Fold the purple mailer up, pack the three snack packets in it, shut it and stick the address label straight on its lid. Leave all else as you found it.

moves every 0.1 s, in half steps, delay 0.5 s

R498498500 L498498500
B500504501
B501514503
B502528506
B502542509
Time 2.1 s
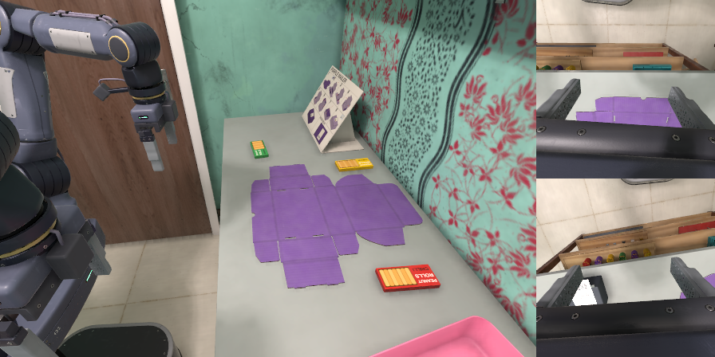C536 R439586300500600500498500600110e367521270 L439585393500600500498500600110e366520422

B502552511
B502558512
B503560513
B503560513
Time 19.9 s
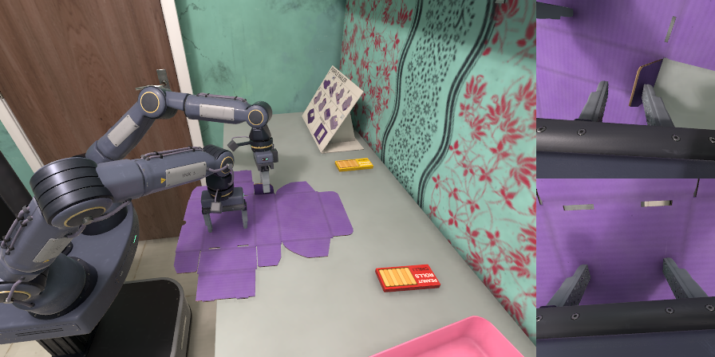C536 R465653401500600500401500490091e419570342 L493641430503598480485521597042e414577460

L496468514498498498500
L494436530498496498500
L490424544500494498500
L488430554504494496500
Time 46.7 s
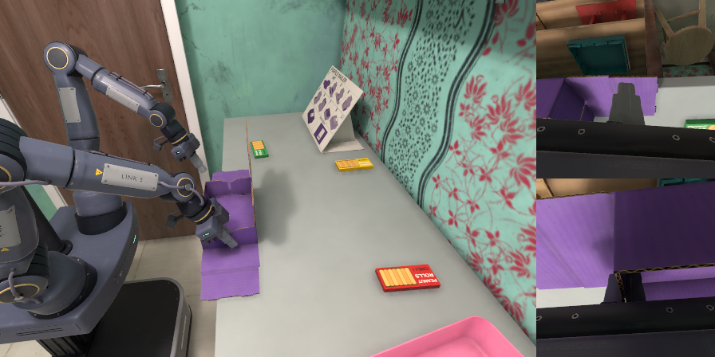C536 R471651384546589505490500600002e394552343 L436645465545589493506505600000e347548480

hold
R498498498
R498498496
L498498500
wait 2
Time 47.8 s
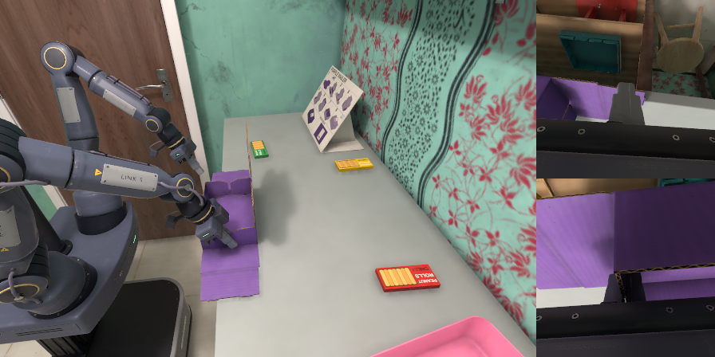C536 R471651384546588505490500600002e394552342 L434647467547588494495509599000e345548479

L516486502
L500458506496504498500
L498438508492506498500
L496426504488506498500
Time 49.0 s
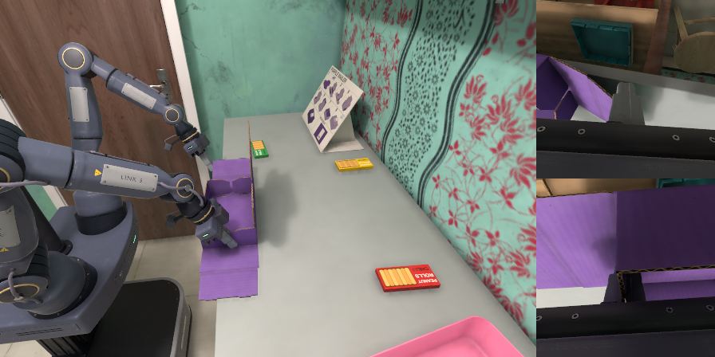C536 R471651384546589505491498600002e394552342 L445642468547585476504525597000e351550484

L538478444494502502540
L546490448500500500540
L554498452504498500540
L556506454508496502540
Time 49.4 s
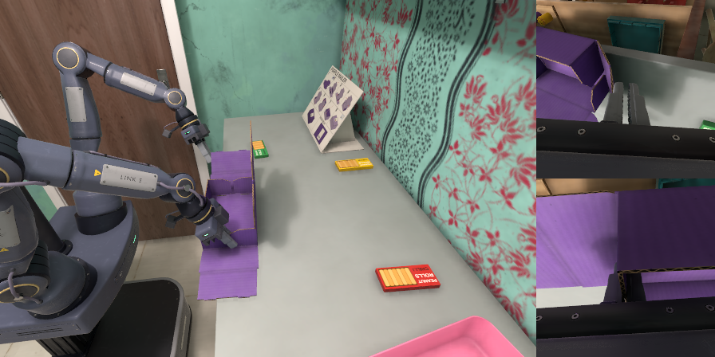C536 R471650384546588505491499600002e394552342 L447631460543581461510538592006e350550483

L556514456508494504529
L554524460508496502500
L552532462506496500503
L540534466506496500500
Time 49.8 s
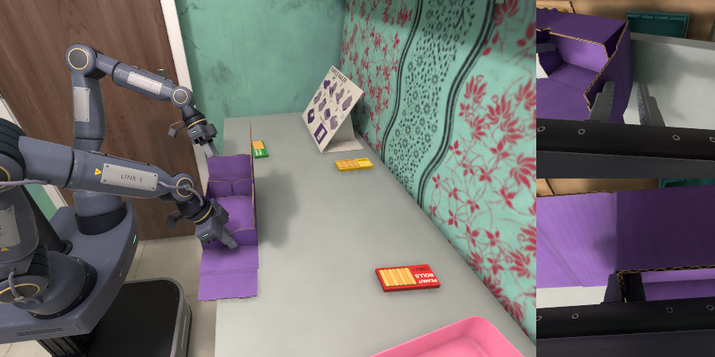C536 R471651383547588504491500600002e394552343 L457627448541581459511541591043e361552486

L528534476508496498500
L518536486514492498500
L514540492522488500500
L510544500534484500496
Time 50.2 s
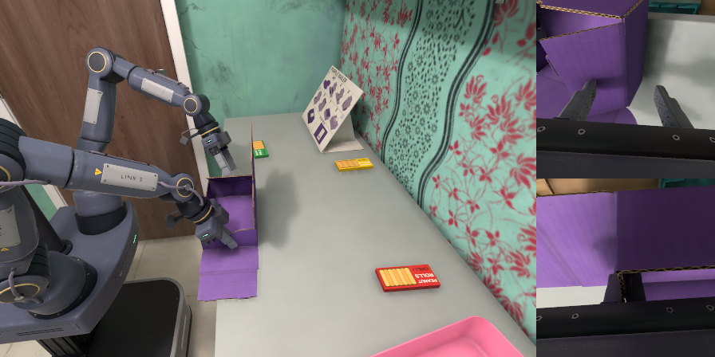C536 R471651383547588504492500600002e394552343 L468631440540584464508536593072e372555485

L508544506540482498488
L504544510536484498500
L502540514526488500490
L498524518514492500500
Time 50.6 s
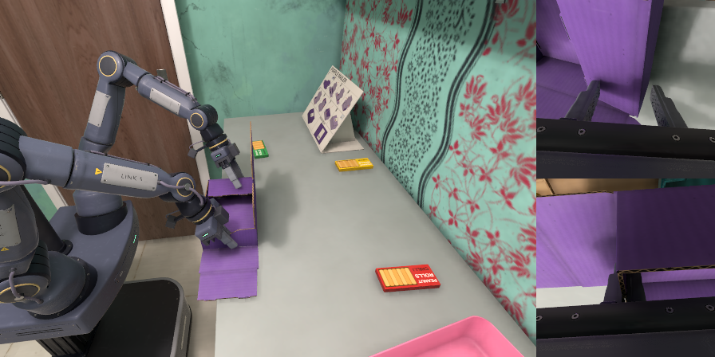C536 R471651383547588504492500600002e394552343 L474639435542587472504529596063e382557481

L496508518506496500487
L496500518
L498498518502500500470
L498500516
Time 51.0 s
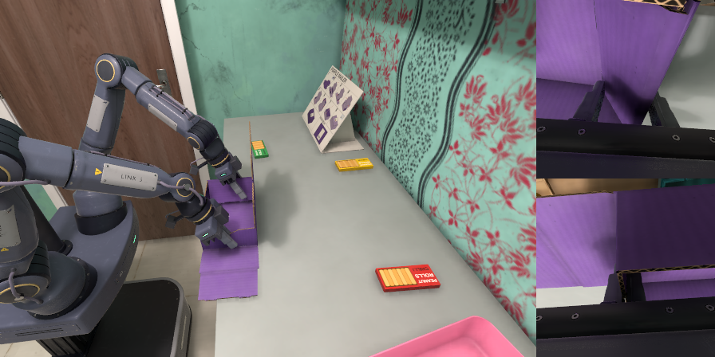C536 R471651383547588504491500600002e394552343 L475648436544590500493504600044e388555467

hold
hold
L498500502502498490497e494498496
L496502502502498480500
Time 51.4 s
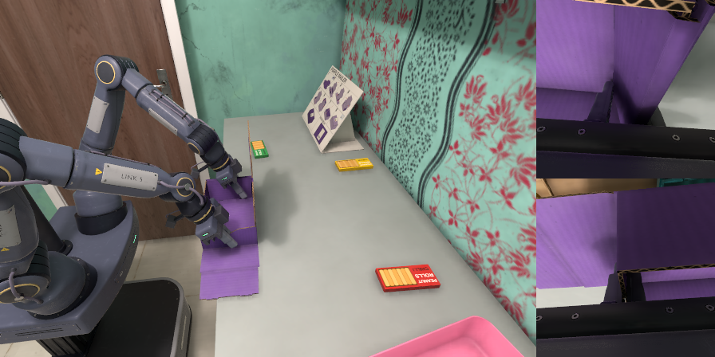C536 R471651384547588504491500600002e394552343 L475650439544590504491501600026e389556464

L498508500502500480500
L498516500502500486504
L500522500502500488500
L500528500502500490500
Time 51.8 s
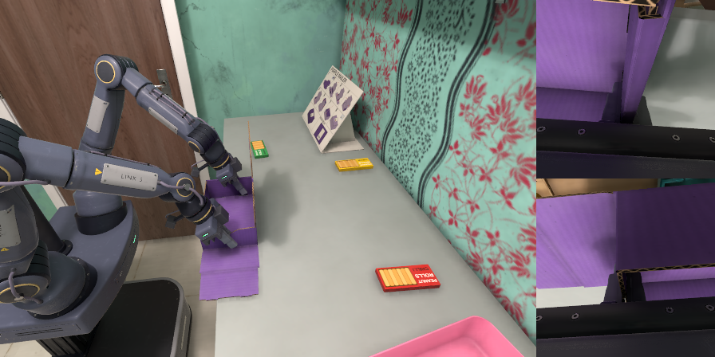C536 R471651384547588504491500600002e394552343 L475650441545589504491500600009e389555465

L498528500500500492500
L498528502500500494510
L498528502502498494500
L500524504506496492500
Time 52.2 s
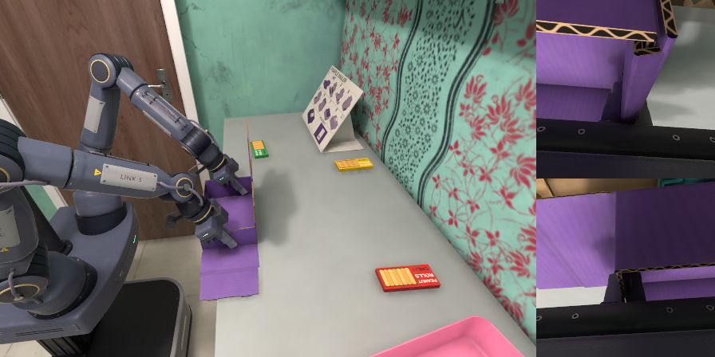C536 R471651384547588505490500600002e394552342 L475650441554584505491500600010e386554463

L500526506512494492500
L500526506518492492500
L502526504516494490500
L502526500
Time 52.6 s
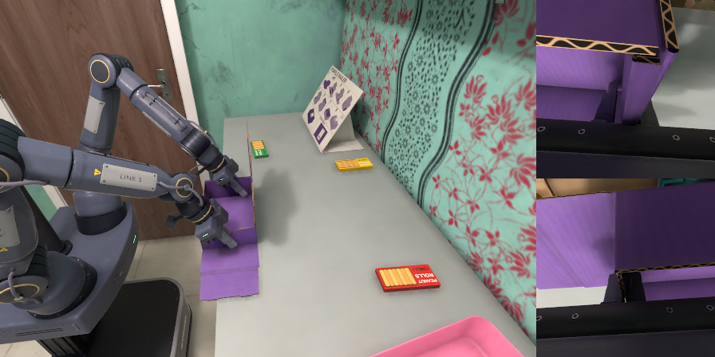C536 R471651384547588505490500600002e394552343 L475651440554584505491500600020e387554463

hold
hold
hold
L502522498510506492500
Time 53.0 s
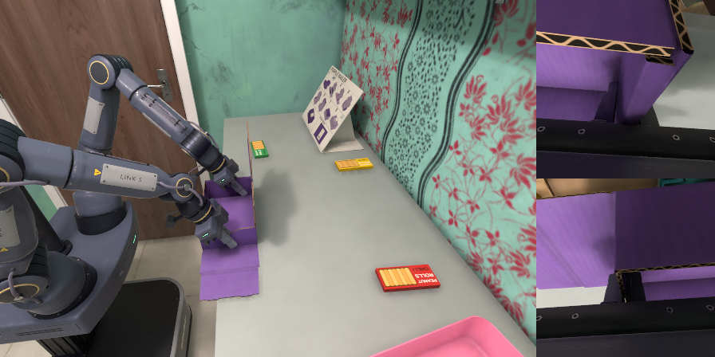C536 R471651384547588505490500600002e394552342 L475651442552585511485497599020e387554461

L502516496506510492500
L502510496502510492500
R500500500500500500523 L500506496498506492481
hold
hold
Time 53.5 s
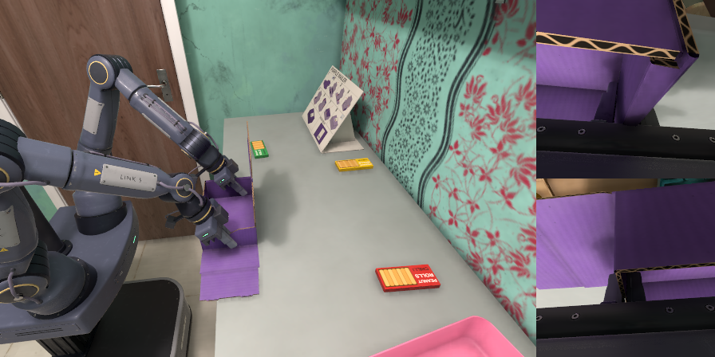C536 R471651384547588505490500600002e394552342 L475651442553584510484498599020e387554460

hold
hold
R498498500 L500508502
R494492500
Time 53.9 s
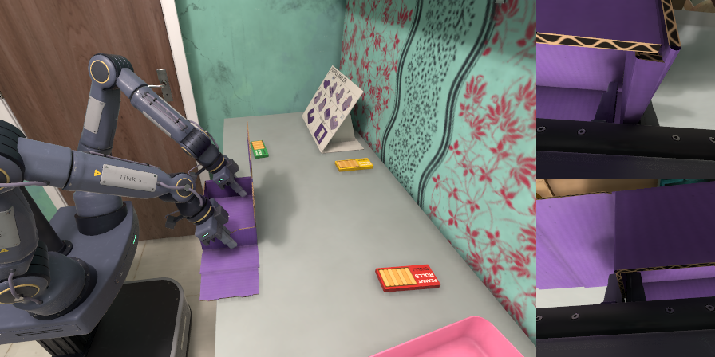C536 R471651383547588505490500600002e394552342 L475650440553585505491500600020e386554463

R476458500
R458422502
R448404502
R448410492500500500482
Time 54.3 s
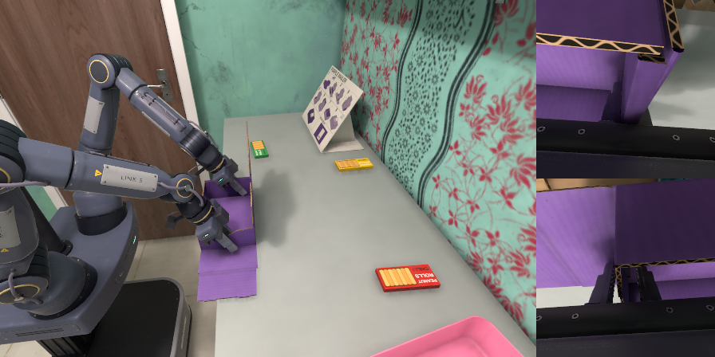C536 R471651383546588505490500600025e394552342 L475650440554584505491500600009e386554462

R452446450504498502500
R456490406510494502500
R458530390510492502500
R454556394508494502490
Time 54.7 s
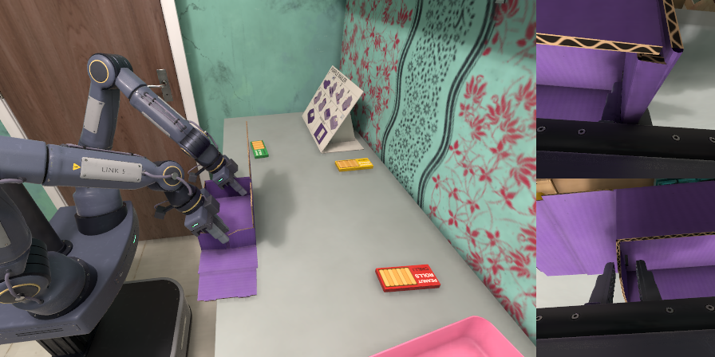C536 R464637384547588505490500600025e383549336 L475650440554584505491500600009e386554462

R454572404506496502500 L498508502
R456578412504498500500
R470550444502500500500 L498508502500498496500
R488516480
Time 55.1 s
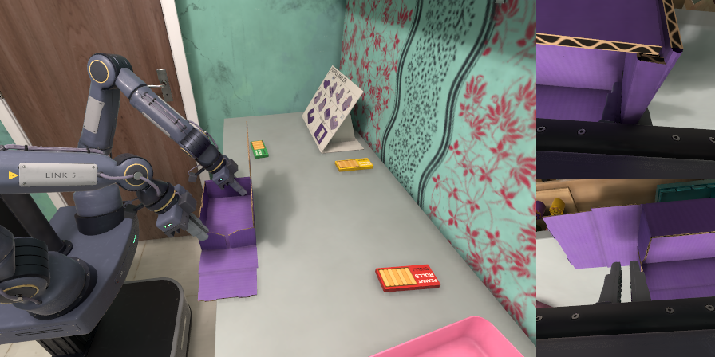C536 R455631370546588510487495599005e371548327 L475650440554584505491500600009e386554462

hold
hold
R498500502
hold
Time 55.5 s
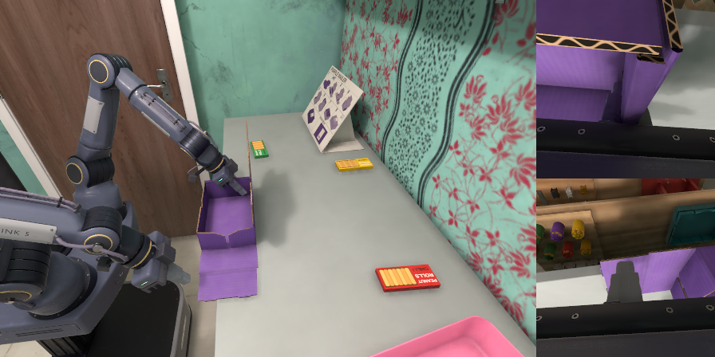C536 R446647351545588515485490598000e360548322 L475650440554584506491499600009e386554462

R500510502
R506562498
R514610496500502500500
R536594500
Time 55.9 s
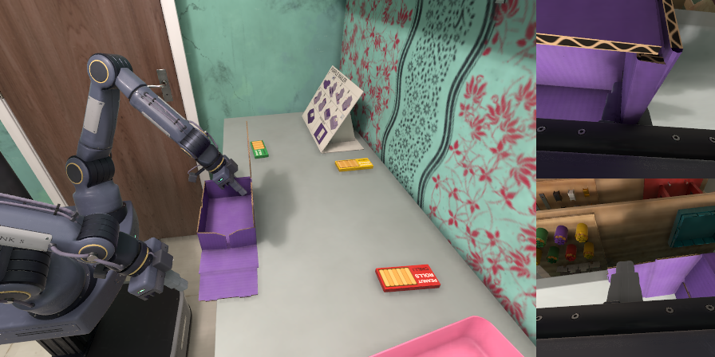C536 R446647350545588515485490598000e360548322 L475650440554584506490500600009e386554462

R554542506
R542508504 L498508502
R514486500
R502458496504498498500
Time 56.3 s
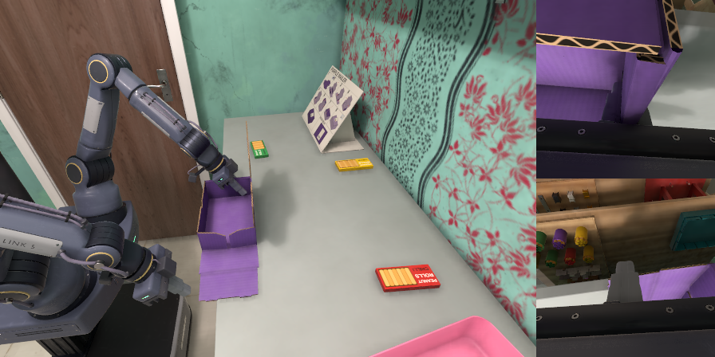C536 R447656350545588515485491598000e365548323 L475650440554584506490500600009e386554462

R500438492508496500500
R498426496512494502500
R496424508516490502510
R496426518520488502508
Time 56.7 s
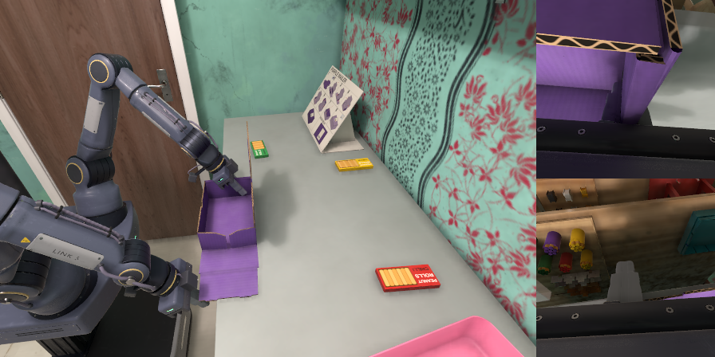C536 R456664350545588515486490599000e383551326 L475650440554584506490500600009e386554462

R498428524522490504517
R498428534522488506500
R500432538522488506525
R502442548522490506500
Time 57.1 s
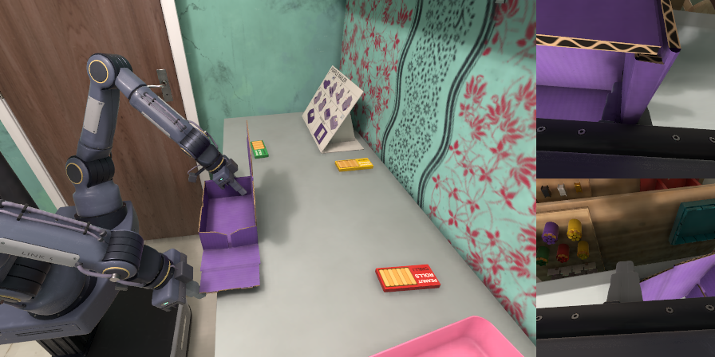C536 R455650350543587524482482597000e371550321 L475650441554584506489500599009e386554462

R506454556518492506540
R516468562512494504500
R526478564506496502525
R536490560500500502500
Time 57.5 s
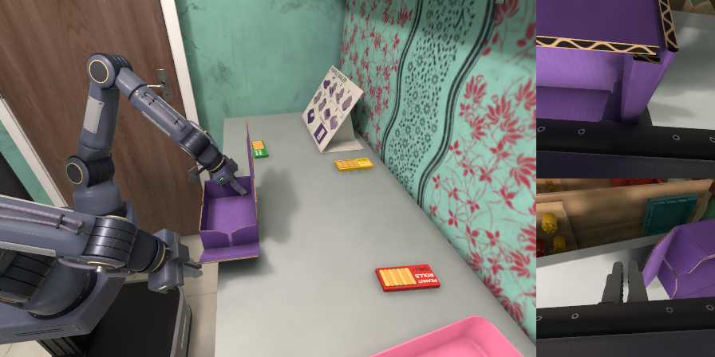C536 R455635356538583541475467591013e365549321 L475650441554584506488501599009e386554463

R542498558494504500505
R546506556492504500500
R546514554492504500500
R546526550492504500500
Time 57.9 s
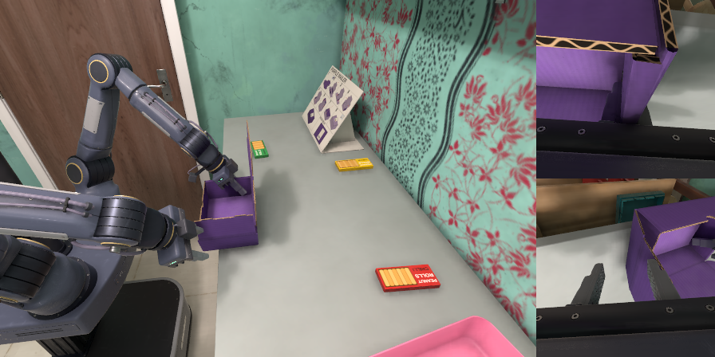C536 R459628368533580550472458586066e370550321 L475650441554584506489500599009e386554462

R544534550494504500492
R532534538494504498500
R522532528492506498500
R516536518486508496500
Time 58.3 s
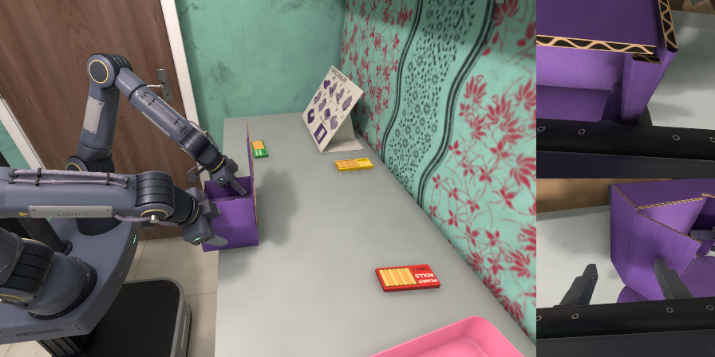C536 R467628378533583546474461588071e379551322 L475650441553584506489500599009e386554462

R512542510478510494495
R510544502466516492500e516496562
R508542496460520490492e512494578
R506542490464516492500e510498576
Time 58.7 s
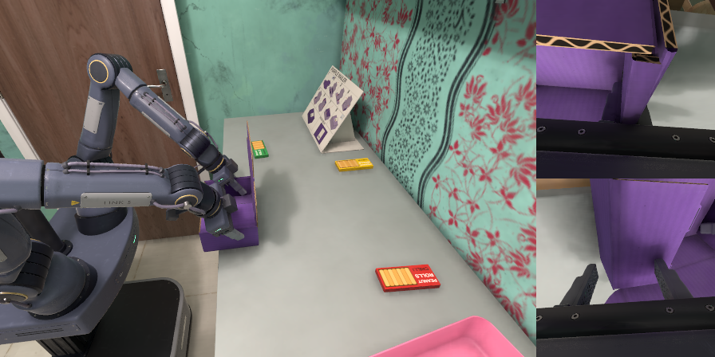C536 R475635388534585541476466591064e392554328 L475650441554584506489500599009e386554462

R504540486476512496491
R502526484486508498500
R500510484494502498487
R500500484
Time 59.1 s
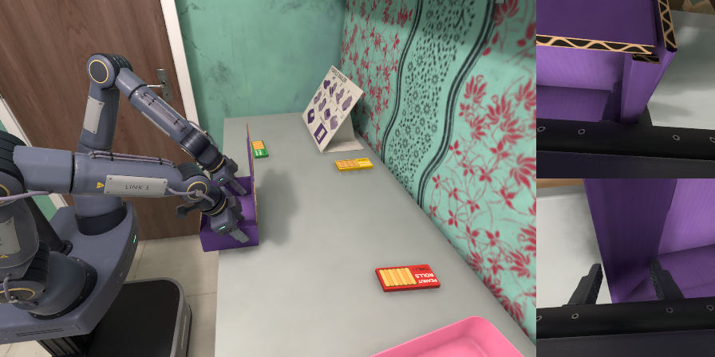C536 R478644389540589521484484597052e397554337 L475650441553584506489500599009e386554462

R502498480500500500490
R502498484498502500490
R502500488496502500490
R502500492496502500490
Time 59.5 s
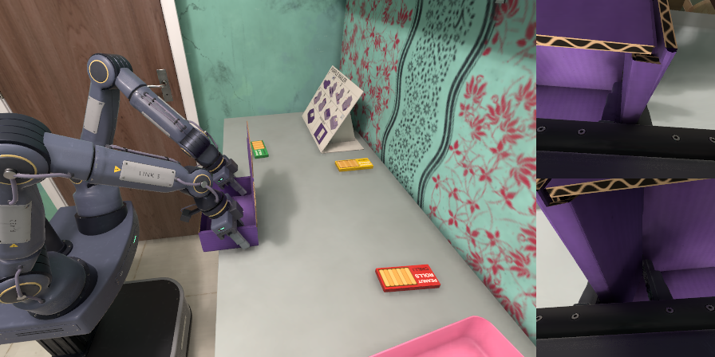C536 R479651387543590504491500600035e399554349 L475650441554584506490500599009e386554462

R500500496498502500492
R500500498498502500493
R498500502498500500495
R498500502498500500495
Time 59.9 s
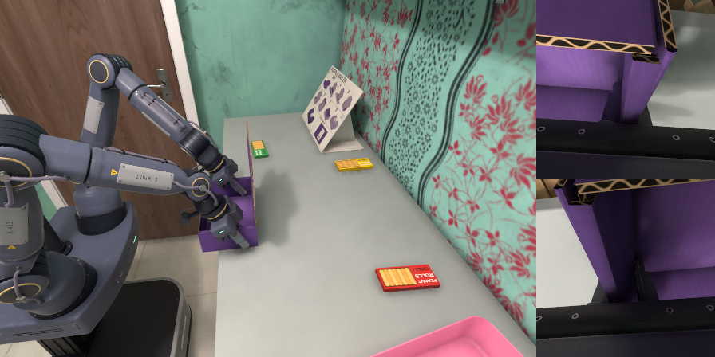C536 R479650385544590505490499600018e398554348 L475650440554584506490500599009e386554462

hold
hold
R498502500500502488505
R498502500502502478500
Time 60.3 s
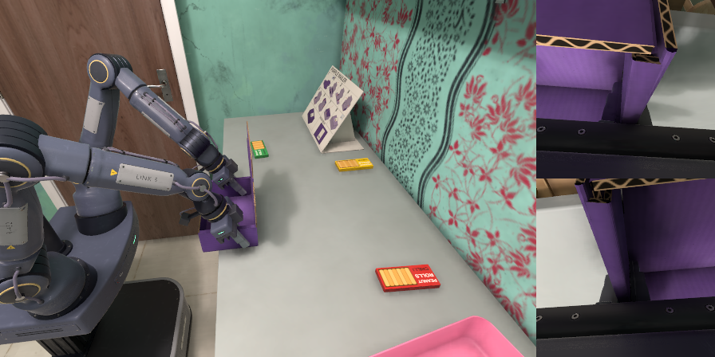C536 R480650384544590505490500600009e398554348 L475650440554584506489500599009e386554462

R498510502502502478500
R500518502502502484500
R500524502502502486500
R500528502
R498528502500500490500
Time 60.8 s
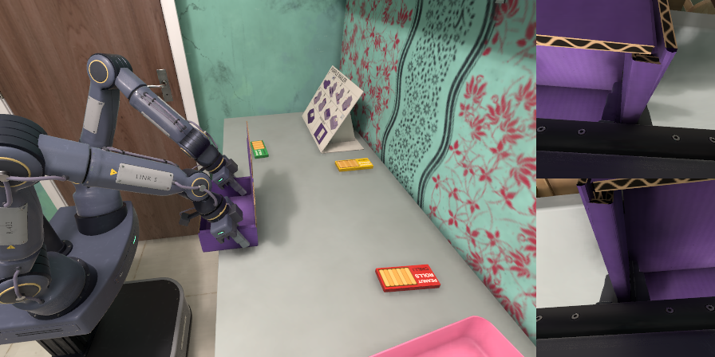C536 R479650384545589504490500599009e398554348 L475650440554584506490500599009e386554462

R498528502500500490510
R498528502500502490500 L500508502
R500526498496506490500
R500528496490508490500
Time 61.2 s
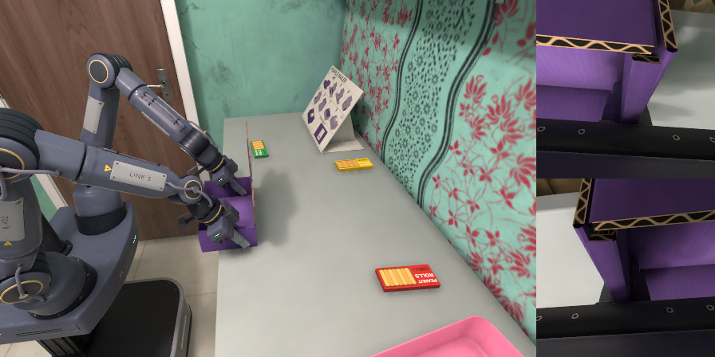C536 R480650384554584505490500600009e395552351 L475650440554584505490500600009e386554462

R502528496484510488500
hold
R502526502490504486500
hold
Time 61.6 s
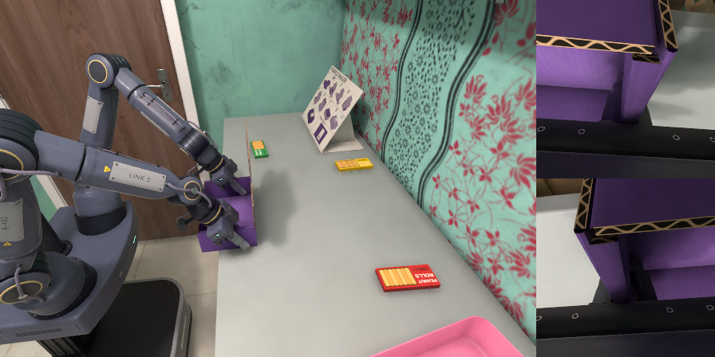C536 R480650384553584506490499599019e396552350 L475650440555584506490500600009e386554462

hold
hold
R500520506496498492505 L500506502
R498510508500496496510 L500504502
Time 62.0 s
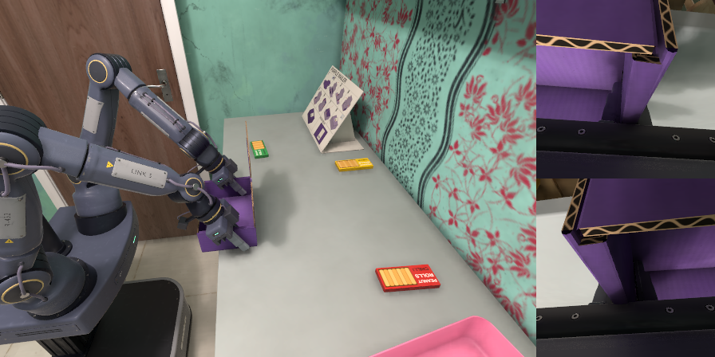C536 R480651383553585500495503600019e395552354 L475650440554584506490500600009e386554462

R498502506502496496500 L500500502
R502492506504498496500 L502496502
R518492506502498496500 L518496504
R538494504 L536496506
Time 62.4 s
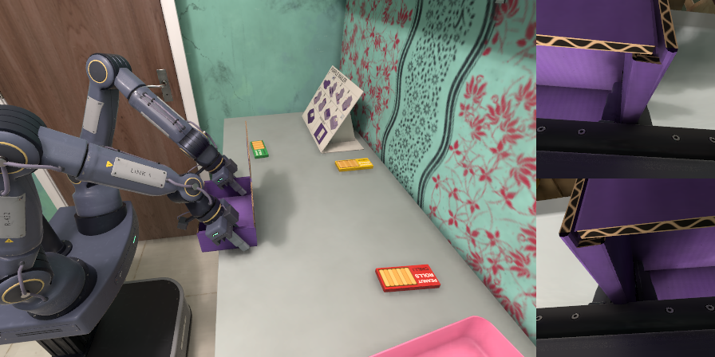C536 R480651383554584500495503600019e395552354 L474650440554584506490500600009e386554462

R544498504 L544498504
R544498504 L546498504
R544498504 L544498504
R542498504 L540500504500500498523
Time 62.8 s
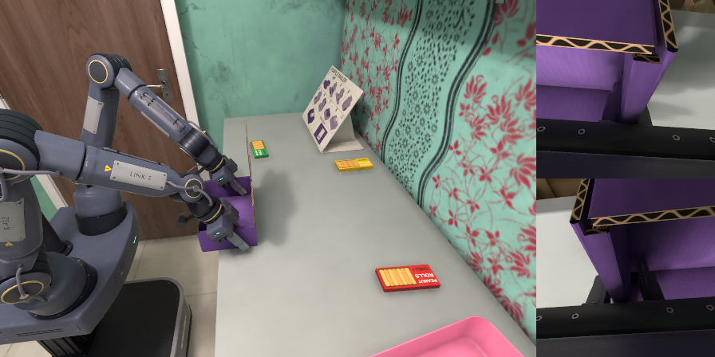C536 R480650385551586505491500600029e395553350 L475650441555583506490500599009e385554462

R526498502 L526500502
R506500500
hold
hold
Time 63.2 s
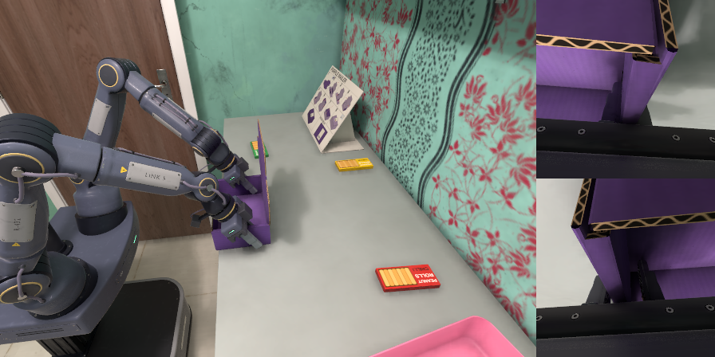C536 R489650385552585504491501600029e400555352 L485650442555583506490500599009e391557462

hold
R496494500 L494496500
R480464498 L478466498
R462432496 L460434494
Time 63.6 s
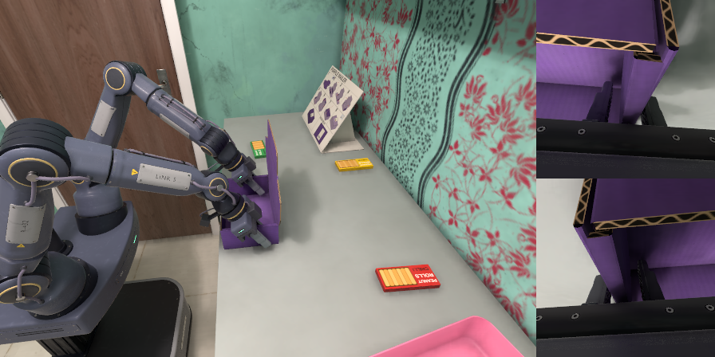C536 R494650386553585504491501600029e404558352 L489650442555583506490500599032e395559462

R450414496 L450416492
R448422492500500502512 L446424496500500502509
R430452476500500512500 L426452510500500512500
R410484456498500520521 L402482522498500522518
R398498448498500524500 L388496528496500526500
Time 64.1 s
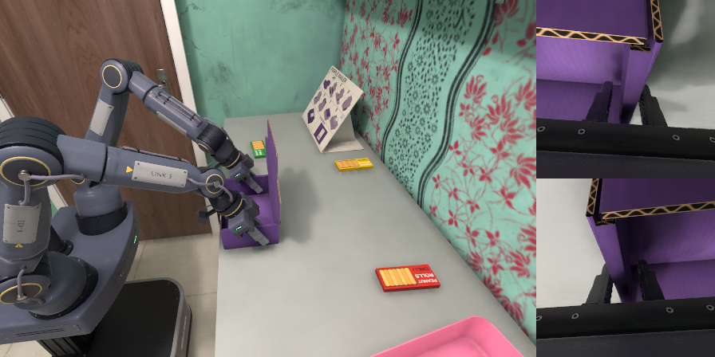C536 R491645385553585504491501600029e402556351 L487645442555583506490500599032e392558463

R396500448498500526530 L386498528496500528510
R396500446496500528500 L386498530498500528500
R398500446496500526515 L390498528498500528509
R396500446498500526500 L386500530498500530500
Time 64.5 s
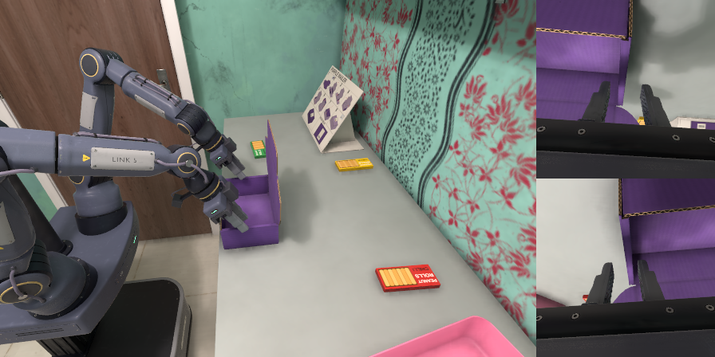C536 R478631382548587505491500600029e389550343 L472632442551586506490499600045e378551468

R396500448498500528509 L388500530498500528509
R396500446496500528500 L388498530498500528500
R404500450496500524500 L396498528496498528500
R438500468498500516500 L432498518498498518500
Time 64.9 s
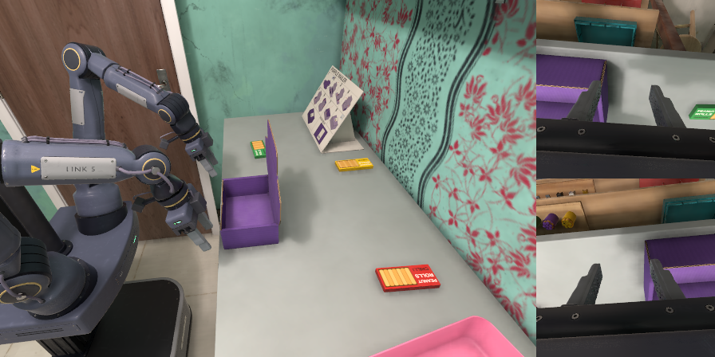C536 R456631371532595503490500600066e377548332 L449631449534594504490500600067e363548475

R476500488 L474500506
hold
hold
hold
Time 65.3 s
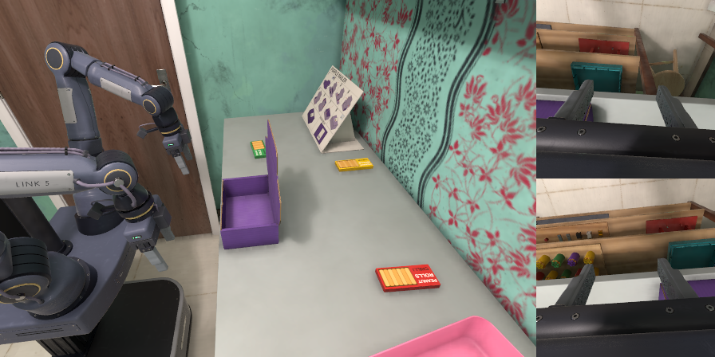C536 R434631360514599501490500599078e363548323 L425631455514599502491499600078e348548479

hold
R498496500 L498496500
R498484500e502484502 L498484500e502484500
R498470500e502466502 L498470500e502466500
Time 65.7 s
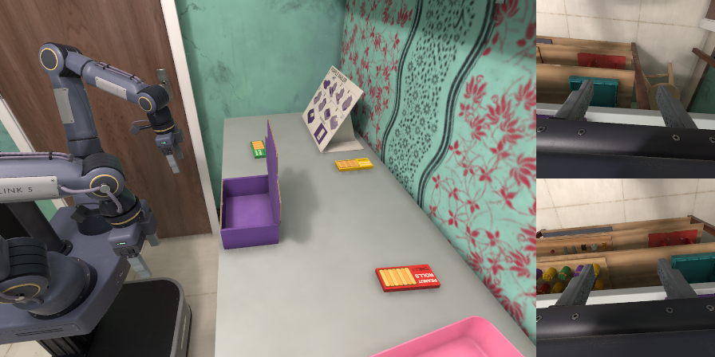C536 R429631357509600501490500599078e358549321 L419631456509600501490500600078e343549480

R500456500e502456500 L498456500e502456500
R498446500e500456498 L498446500e498456500
R498446500e498458498 L498446500e498458500
R498452500e500456500 L498452500e500458500
R498458500e502456502 L500458500e502456500
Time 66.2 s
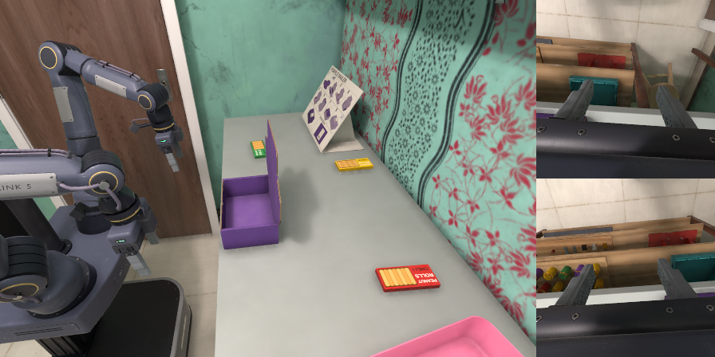C536 R429629357509600501490500599078e358548321 L419629456509600501490500600078e343548480

R498456500e500456502 L500456500e502456500
R500458500e502458500 L498458500e500458500
R500458500e502458500 L498458500e500458500
R498468500e504458502 L498468500e504458498
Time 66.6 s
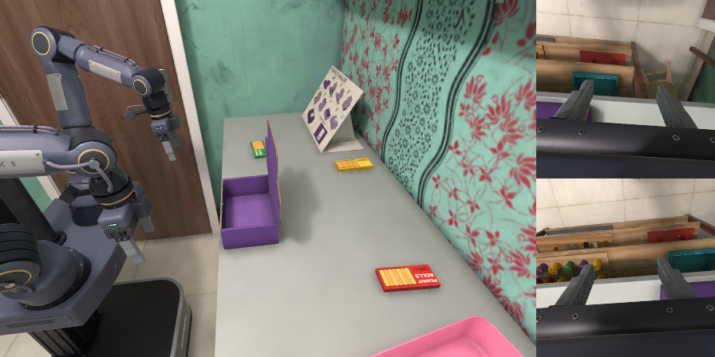C536 R429618357509600501490500599078e358538320 L419618456509600501490499600078e343538480

R498482498e504470502 L498482500e504470498
R498494500
hold
hold
